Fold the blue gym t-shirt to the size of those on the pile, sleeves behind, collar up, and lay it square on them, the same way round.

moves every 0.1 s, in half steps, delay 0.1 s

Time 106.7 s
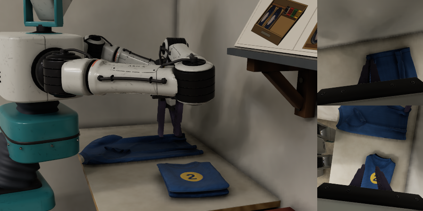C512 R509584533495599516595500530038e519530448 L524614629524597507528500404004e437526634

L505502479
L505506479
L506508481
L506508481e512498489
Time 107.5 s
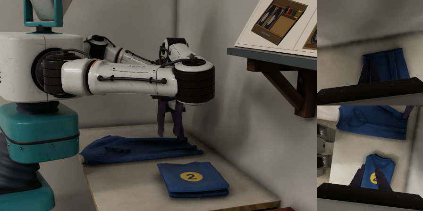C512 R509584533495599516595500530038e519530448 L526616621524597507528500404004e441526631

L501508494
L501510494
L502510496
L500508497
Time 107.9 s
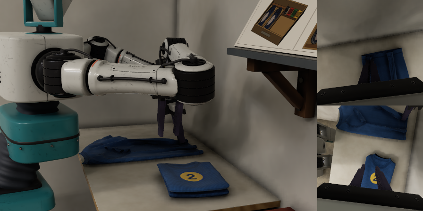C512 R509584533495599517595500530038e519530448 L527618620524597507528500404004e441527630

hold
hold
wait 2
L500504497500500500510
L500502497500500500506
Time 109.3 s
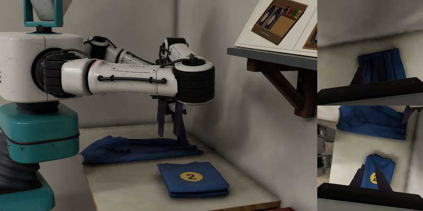C512 R509584533495599517595500530038e519530448 L527617617525597507528500404030e442527630

L503490488
L504490485
L501488484
L499486488500502500503
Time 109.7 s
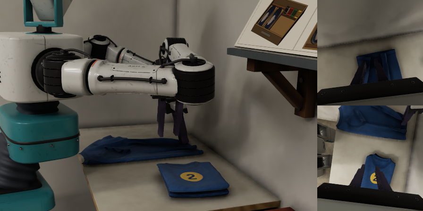C512 R509584533495599517595500530038e519530448 L528615614525597507528500404030e443526629

L494478495501506504500
L486472501503508508506
L478464504503510508500e491468504
L470462507504512509509e486466508
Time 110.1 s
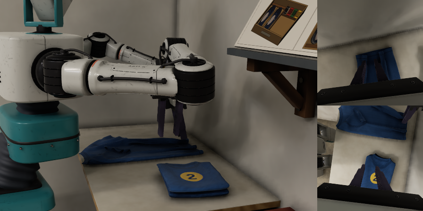C512 R509584533495599517595500530038e519530448 L526609613522597508524502403037e443523629

L465466510505512511500
L464474509505512511500
L462484508504514512500
L458492511503516515500
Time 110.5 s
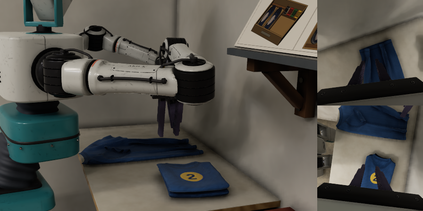C512 R509584533495599517595500530038e519530448 L518603615516598510514508401039e439517631

L457498512505516516500
L455498513505516516500
L453498514505516516500
L452498515505516516500
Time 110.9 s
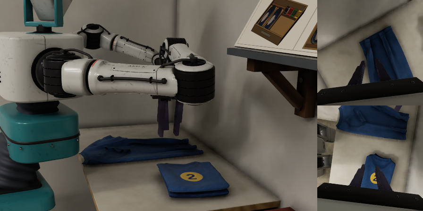C512 R509584533495599517595500530038e519530448 L509602618505599512500512401039e437515633

L452498515505514516500
L452500515503514515500e488486507
L453500517503514515500e486488508
L455498516504512512500
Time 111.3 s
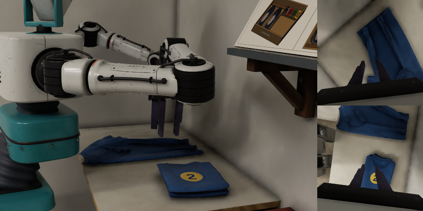C512 R509584533495599517595500530038e519530448 L498601621496599515487514402039e434513635

L456498515504512512500
L456500515504510512500
L461500514503510510500
L463500514502510509500
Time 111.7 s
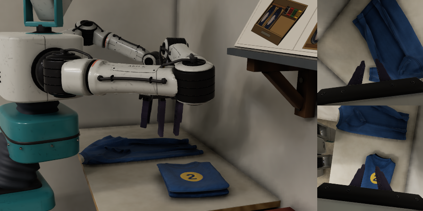C512 R509584533495599517595500530038e519530448 L488601624488598518477515404039e430512638

L467500512502508509500
L473498510503506508500
L485498506
L494500502
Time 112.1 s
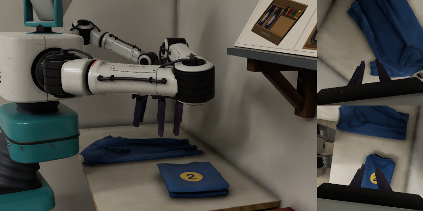C512 R509584533495599517595500530038e519530448 L482601627484597520471515406039e426511640

hold
hold
L494502502500502503500
L487506502498504504500
L481508504496504505500
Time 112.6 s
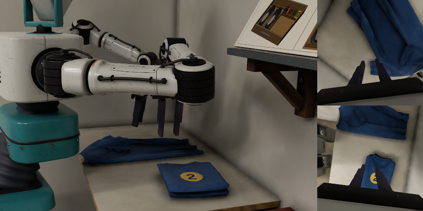C512 R509584533495599517595500530038e519530448 L481601627484596521470515406039e426511640

L478508507498504507500
L473508507499504506500e489496505
L472508508499506506500
L469508508498508507500
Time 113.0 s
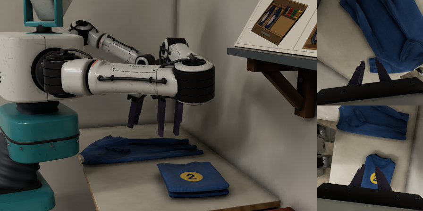C512 R509584533495599517595500530038e519530448 L476603628480596519467512406039e424512642

L467510509497506510500
L465512510497506510500
L465512510497508510497
L464512509498508507500
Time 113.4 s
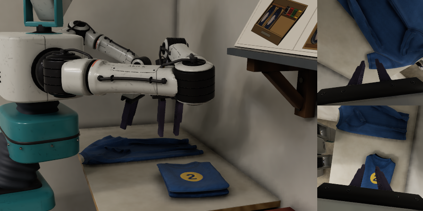C512 R509584533495599517595500530038e519530448 L468605630475595519461508408039e420513644

L466510508498506507500
L469510508498506507500
L472510508499506508500
L474508509499506508500
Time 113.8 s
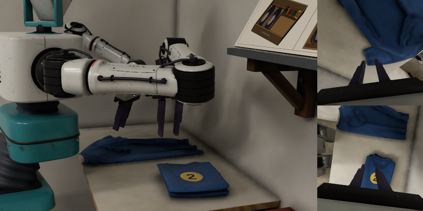C512 R509584533495599517595500530038e519530448 L461608632471594518456504410036e417514646

L476506508498506507500
L479506505498504504500
L484506505498502504500
hold
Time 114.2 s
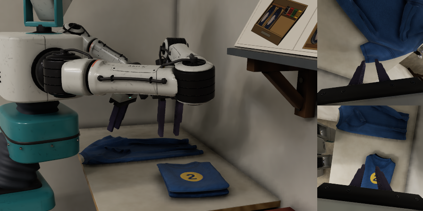C512 R509584533495599517595500530038e519530448 L456609634468593518452500412036e414515647

hold
hold
L499504498
L500510500
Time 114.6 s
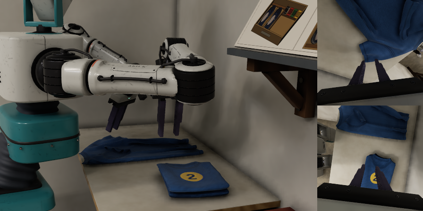C512 R509584533495599517595500530038e519530448 L455610634466593518452499412036e414515647

L500514500
L500516500
L500518500502502499500
L502518499
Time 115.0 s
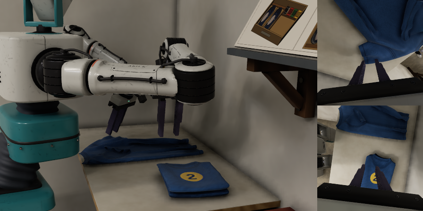C512 R509584533495599517595500530038e519530448 L455613634467593518452499412036e415517647

L502518499
L500518500
L500516500
L500512500
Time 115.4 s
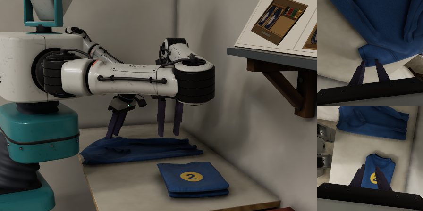C512 R509584533495599517595500530038e519530448 L455617634467593519451500413036e416519647

hold
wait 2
L500502500
L498504501
L497506502
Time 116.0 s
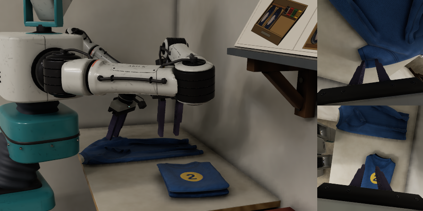C512 R509584533495599517595500530038e519530448 L455618634467593519451500413036e416520647

L497508502
L498508501
L498508501
L496508501
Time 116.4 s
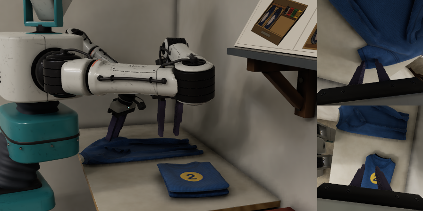C512 R509584533495599517595500530038e519530448 L454619634467593519451500413036e416520647

hold
hold
hold
L498506501
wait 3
L496508501500500500497
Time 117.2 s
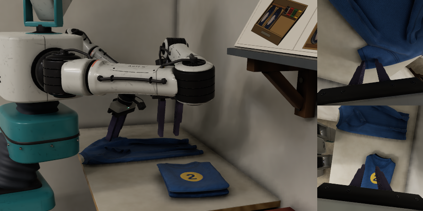C512 R509584533495599517595500530038e519530448 L454619634467593519451500413036e416520647

L494508499
L496506498500500500494
L495506496
L495508496500500500497
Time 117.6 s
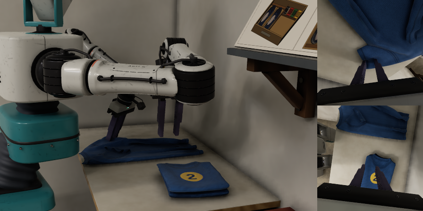C512 R509584533495599517595500530038e519530448 L454619634468593519451501413031e416520648

hold
L496506498498500501497
L495506496
L495508496501500502497
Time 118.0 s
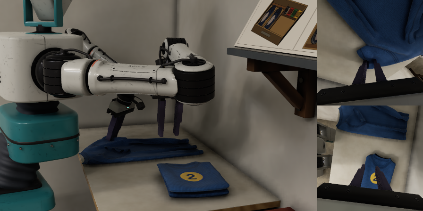C512 R509584533495599517595500530038e519530448 L454619634468593518451500413025e415520648

L495508496
L495508496498500501496
L494508495
L495508496498500501497
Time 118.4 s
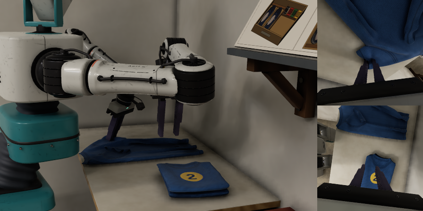C512 R509584533495599517595500530038e519530448 L453619633468593519451501413018e416520648

L495508496
L495508494500500500492
L493508490500500500492
L494508492
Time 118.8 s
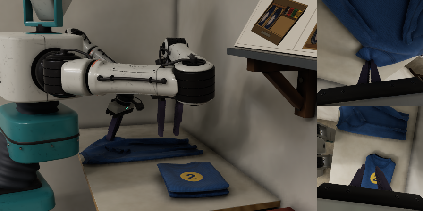C512 R509584533495599517595500530038e519530448 L453619632468593519451501413006e415520648

hold
hold
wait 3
L499500498498498501500
L496500498498496501500
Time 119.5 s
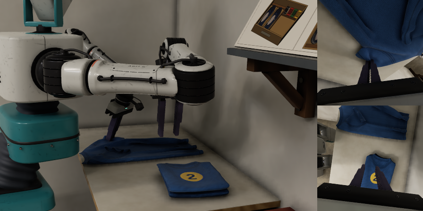C512 R509584533495599517595500530038e519530448 L452619631468593519451501413006e415520648

L498496497498496501495
L498492497498496501500
L499488496500494500500
L499486496500494500500
